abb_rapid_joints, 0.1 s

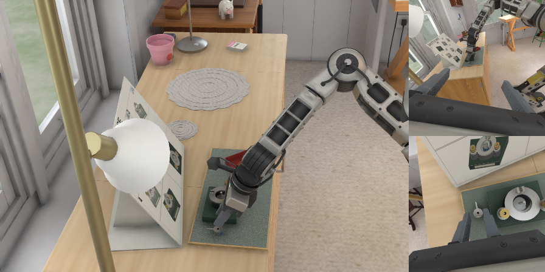R joints -51 141 34 103 -92 44 66, 540 -265 67, 45 -6 -89, -12 -99 0, 27. L joints 42 48 -6 99 -56 88 -71, 425 202 253, 5 -96 -27, -90 7 -44, 110. Torso joints 218. Base. Camera 487 714 1015, 7 -81 -58, -100 -4 -5
T_ROB_R: MoveAbsJ [-50.6,140.5,33.6,102.6,-92.0,43.7,65.7], vmax, fine, tool0;
T_ROB_R: g_MoveTo 26.5;
T_ROB_L: MoveAbsJ [42.1,47.6,-5.6,99.3,-56.3,88.3,-70.8], vmax, fine, tool0;
T_ROB_L: g_MoveTo 110.0;
Set_torso [217.7];
Set_base [0.0,0.0,0.0];

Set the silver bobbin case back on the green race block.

T_ROB_R: MoveAbsJ [-51.1,140.7,33.6,102.3,-91.9,43.6,66.1], vmax, fine, tool0;
Set_base [-0.1,0.0,0.0];
